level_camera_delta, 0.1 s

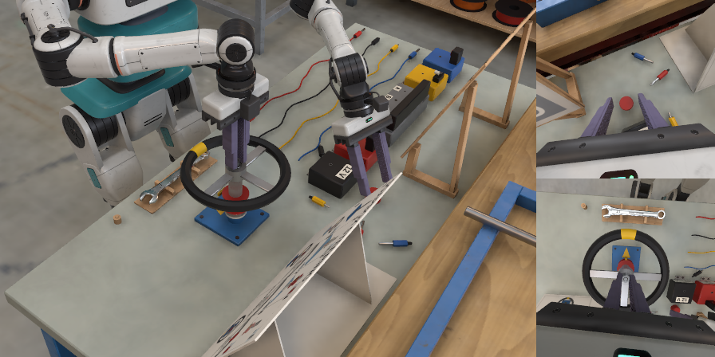R -35 819 936, 0 100 0, 66 0 75, 16. L 268 950 1013, 30 88 -36, -78 0 -63, 58. Base. Camera 997, 2 68 73, 100 -3 0

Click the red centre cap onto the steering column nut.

R500500501500511500484 L500503500500500500500
